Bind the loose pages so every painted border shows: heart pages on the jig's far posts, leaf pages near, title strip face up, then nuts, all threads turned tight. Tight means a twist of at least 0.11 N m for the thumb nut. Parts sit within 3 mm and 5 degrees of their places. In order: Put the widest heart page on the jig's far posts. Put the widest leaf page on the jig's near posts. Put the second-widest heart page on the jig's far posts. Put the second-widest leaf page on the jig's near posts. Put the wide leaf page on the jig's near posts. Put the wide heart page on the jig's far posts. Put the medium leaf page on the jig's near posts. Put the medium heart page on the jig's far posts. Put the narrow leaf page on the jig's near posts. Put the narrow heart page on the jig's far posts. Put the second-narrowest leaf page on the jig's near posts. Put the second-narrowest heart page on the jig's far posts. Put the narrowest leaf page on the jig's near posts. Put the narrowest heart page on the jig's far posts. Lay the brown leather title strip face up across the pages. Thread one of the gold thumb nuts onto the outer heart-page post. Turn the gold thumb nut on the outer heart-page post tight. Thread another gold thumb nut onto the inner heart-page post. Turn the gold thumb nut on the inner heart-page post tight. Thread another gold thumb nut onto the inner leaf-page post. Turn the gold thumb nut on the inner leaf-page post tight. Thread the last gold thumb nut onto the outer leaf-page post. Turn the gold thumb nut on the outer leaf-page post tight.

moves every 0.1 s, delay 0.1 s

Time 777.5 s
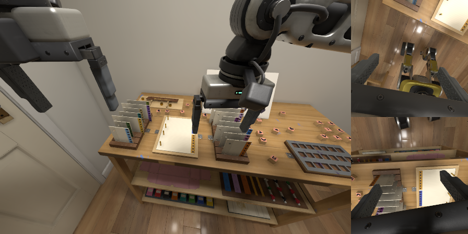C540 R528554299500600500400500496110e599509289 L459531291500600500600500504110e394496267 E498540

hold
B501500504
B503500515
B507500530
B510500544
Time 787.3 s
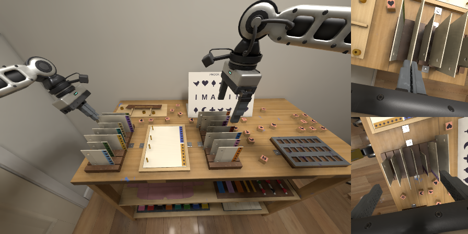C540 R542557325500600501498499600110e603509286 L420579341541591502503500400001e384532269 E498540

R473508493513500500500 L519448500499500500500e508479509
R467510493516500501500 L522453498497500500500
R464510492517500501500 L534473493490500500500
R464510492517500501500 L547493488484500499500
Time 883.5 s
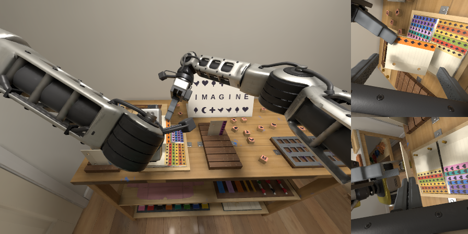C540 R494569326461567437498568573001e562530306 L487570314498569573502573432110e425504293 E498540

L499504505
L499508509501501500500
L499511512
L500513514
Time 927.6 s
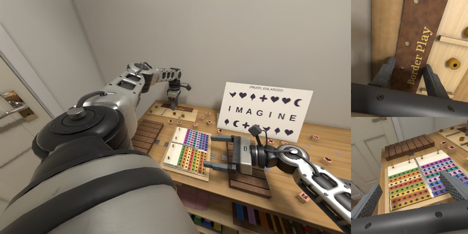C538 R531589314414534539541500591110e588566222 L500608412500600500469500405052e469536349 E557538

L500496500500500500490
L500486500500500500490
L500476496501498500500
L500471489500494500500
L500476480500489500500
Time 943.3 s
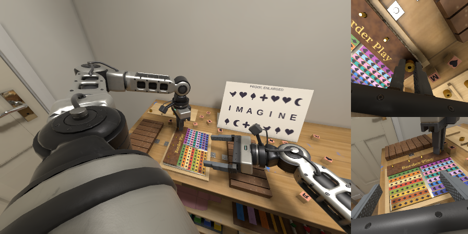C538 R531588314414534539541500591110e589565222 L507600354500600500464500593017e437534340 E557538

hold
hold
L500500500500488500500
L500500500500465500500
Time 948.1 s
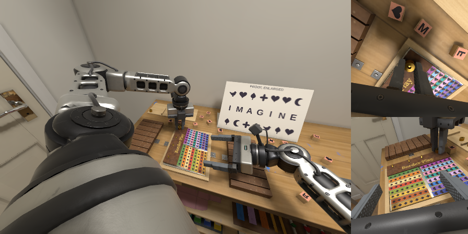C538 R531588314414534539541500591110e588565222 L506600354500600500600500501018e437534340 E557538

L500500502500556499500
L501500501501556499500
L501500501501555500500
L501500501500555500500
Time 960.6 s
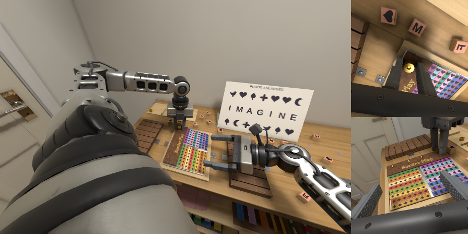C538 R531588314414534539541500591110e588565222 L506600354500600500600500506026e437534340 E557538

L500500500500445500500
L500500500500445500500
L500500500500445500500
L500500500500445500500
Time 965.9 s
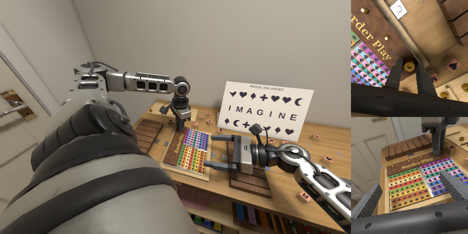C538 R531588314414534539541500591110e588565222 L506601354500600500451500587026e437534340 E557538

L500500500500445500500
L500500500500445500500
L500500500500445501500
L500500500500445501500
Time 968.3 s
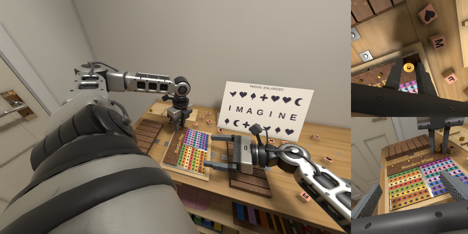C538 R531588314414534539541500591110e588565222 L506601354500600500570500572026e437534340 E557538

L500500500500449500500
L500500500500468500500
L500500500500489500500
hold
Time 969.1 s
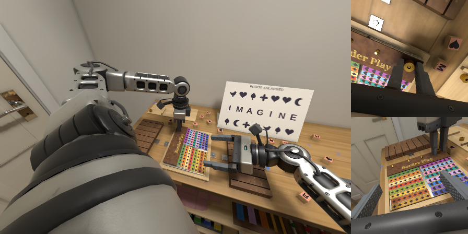C538 R531588314414534539541500591110e588565222 L506601354500600500508500600018e437534340 E557538

hold
L500500501500504500500
L500500501500523500500
L500500501500544500500
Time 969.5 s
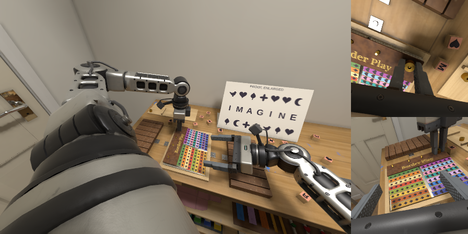C538 R531588314414534539541500591110e588565222 L506601354500600500514500599018e437534340 E557538

L500500501500553500500
L500500501500555500500
L500500501500555500500
L500500501500555500500
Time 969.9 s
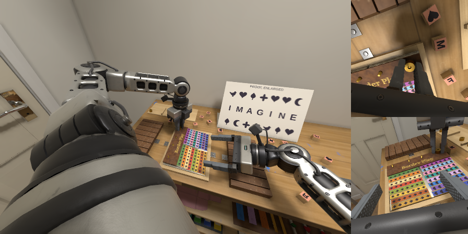C538 R531588314414534539541500591110e588565222 L506601354500600500580500560018e437534340 E557538

L501500501500556500500
L501500501500556500500
L501500502500555500500
L501500502500555499500
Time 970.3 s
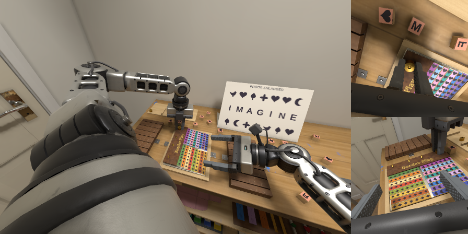C538 R531588314414534539541500591110e589565222 L506601354500600500600500491018e437534340 E557538

L501500501500556499500
L501500501501556499500
L501500501501555499500
L501500501500555500500
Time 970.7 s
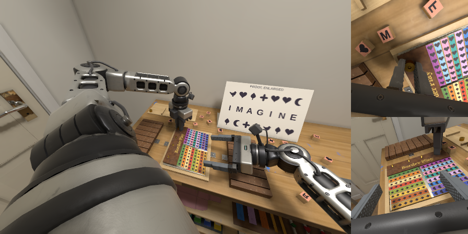C538 R531588314414534539541500591110e589565222 L506601354500600500552500415018e437534340 E557538

L501500501500556500500
L501500501500556499500
L501500501500555499500
L501500501500555500500
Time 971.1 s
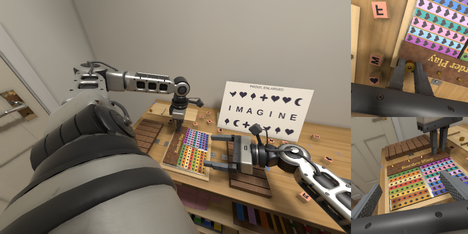C538 R531588314414534539541500591110e589565222 L506601354500600500471500404018e437534340 E557538

L501500501500555500500
L501500501500555499500
L501500501500555499500
L501500500500551500500
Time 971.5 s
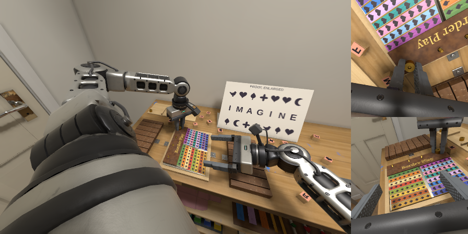C538 R531588314414534539541500591110e589565222 L506601354500600499410500457018e437534340 E557538

L501500500500532500500
hold
hold
hold
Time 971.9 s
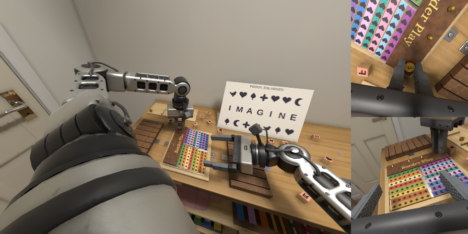C538 R531588314414534539541500591110e589565222 L506601354500600500400500494018e437534340 E557538

L501500500500522499500
L501500500500541499500
L501500500500530500500
hold
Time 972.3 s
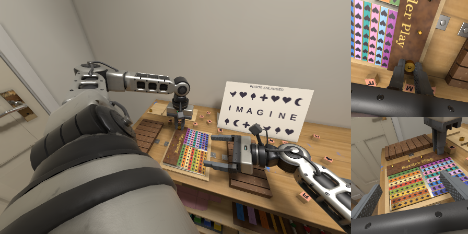C538 R531588314414534539541500591110e589565222 L506601354500600500405500530018e437534340 E557538

hold
hold
L500500501500523499500
L500500501500541499500
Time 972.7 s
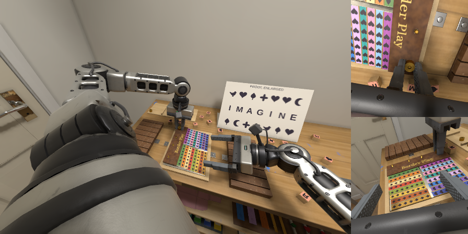C538 R531588314414534539541500591110e589565222 L506601354500600500407500538018e437534340 E557538

L500500500500529500500
L499500500500511501500
hold
L500500500500500500500
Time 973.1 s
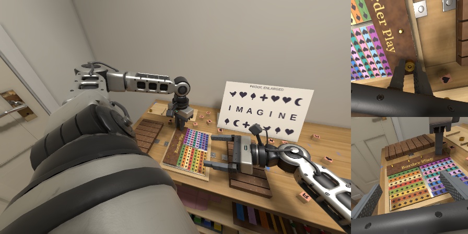C538 R531588314414534539541500591110e588565222 L506601354500600500427500568017e437534340 E557538

L500500500500503500500
L500500500500522500500
L500500500500539500500
L499500500500529500500
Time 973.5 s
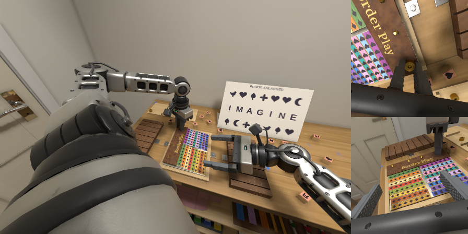C538 R531588314414534539541500591110e588565222 L507601354500600500443500582017e437534340 E557538

L499500500500511500500
hold
hold
L500500500500501500510
L500500500500501500509
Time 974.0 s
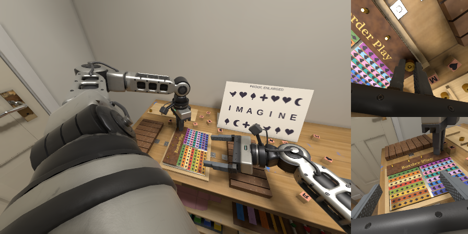C538 R531588314414534539541500591110e588565222 L506601354500600500458500591017e437534340 E557538

hold
L500500500
L500498500
L500489500
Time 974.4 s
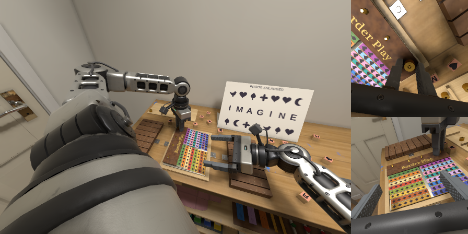C538 R531588314414534539541500591110e588565222 L506601354500600500459500591026e437534340 E557538

L499478501500498500500
L495475504500493500500
L492479508500487500500
L490488511500483500500e494490496
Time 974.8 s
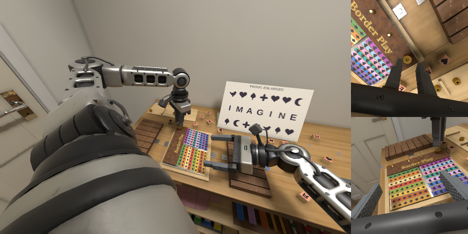C538 R531588314414534539541500591110e588565222 L505592356500600500452500588026e435531339 E557538

L489497512500482500506e494493496
L488501512500482500500
L488502512500482500500
L488502512500482500500
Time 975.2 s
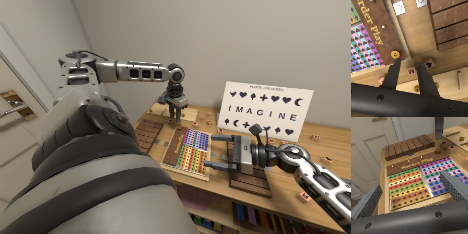C538 R531588314414534539541500591110e588565222 L500591361500600500430500572032e433527337 E557538

L489502512500482500500
L489501512500482500500
L489501512500482500500
L488501512500482501500
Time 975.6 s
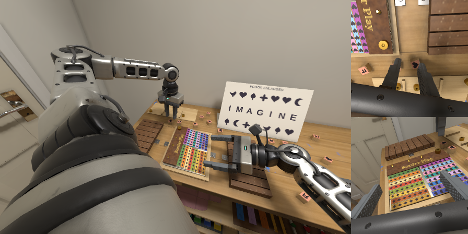C538 R531588314414534539541500591110e588565222 L495591366501600500413501550032e431523335 E557538

L488502512500482501500
L489502512500482500500
L489501512501482500500
L488501512501482500500
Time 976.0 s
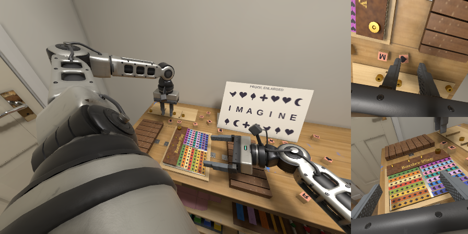C538 R531588314414534539541500591110e588565222 L490592371500600500403500524032e430521334 E557538

L488502512500482500500
L489502512500482500500
L489501512500482500500
L488501512500482500500
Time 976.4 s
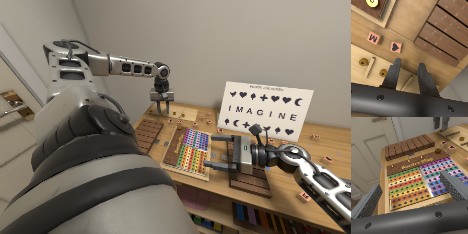C538 R531588314414534539541500591110e588565222 L485593377500600500400500496032e430520334 E557538

L488502512500482500500
L489502512500482500500
L489501511500482500500
L488501511500482500500
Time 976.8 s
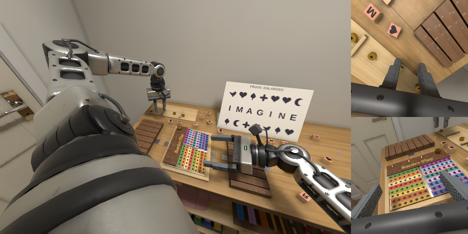C538 R531588314414534539541500591110e588565222 L480593382500600500405500468032e430519334 E557538

L488501512500482501500
L489502512500482501500
L489502512500482500500
L489502512500482500500
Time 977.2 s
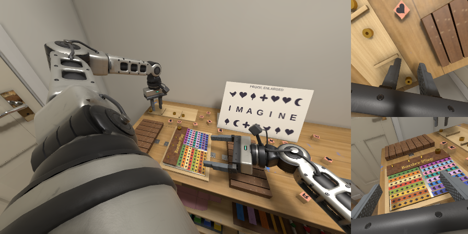C538 R531588314414534539541500591110e588565222 L475594387500600499418499443032e430520334 E557538

L489501512501482500500
L489501512501483500500
L488502512500482500500
L488502512500482500500
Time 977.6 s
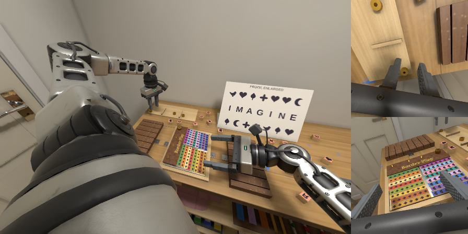C538 R531588314414534539541500591110e588565222 L469595392500600500436500423032e430520334 E557538

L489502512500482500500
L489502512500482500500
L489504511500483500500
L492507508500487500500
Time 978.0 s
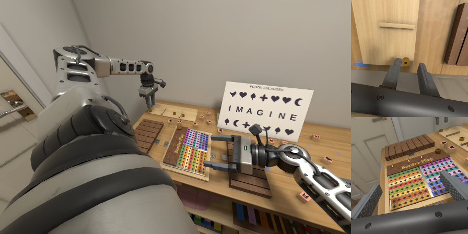C538 R531588314414534539541500591110e588565222 L465596397500600500457500410032e431523336 E557538

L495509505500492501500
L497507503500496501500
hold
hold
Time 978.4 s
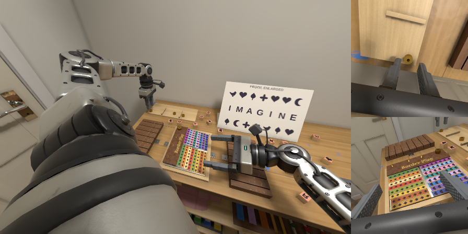C538 R531588314414534539541500591110e588565222 L462599400500600499470499405032e433526337 E557538

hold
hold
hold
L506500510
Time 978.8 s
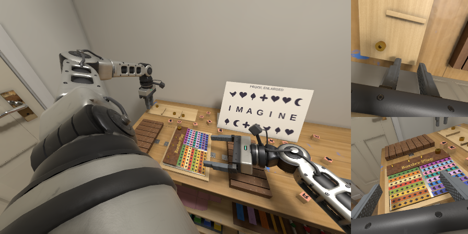C538 R531588314414534539541500591110e588565222 L462599400500600500470500405032e433526337 E557538

L512501520
L516504527501500500500
L517506529501500500500
L514512521500500500500
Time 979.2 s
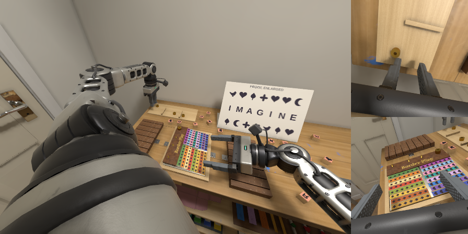C538 R531588314414534539541500591110e588565222 L467600409500600500470500405032e439537341 E557538

L509517511
L502515505
L500511502
L500506501
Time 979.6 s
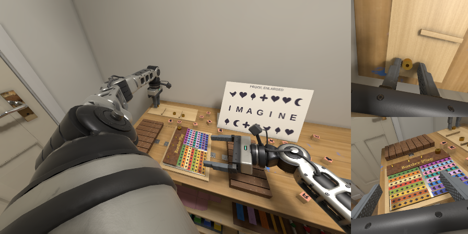C538 R531588314414534539541500591110e588565222 L470606413500600500470500405032e450547344 E557538

hold
hold
L500500499500500500468
hold
hold
